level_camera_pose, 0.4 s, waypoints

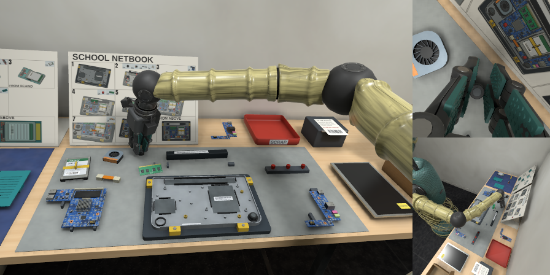R -173 507 758, -20 95 24, 77 0 64, 19. Camera 540, 4 52 85, 100 -8 0
R457627440480595524577500564019

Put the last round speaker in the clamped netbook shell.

R458614435480595525577500564009
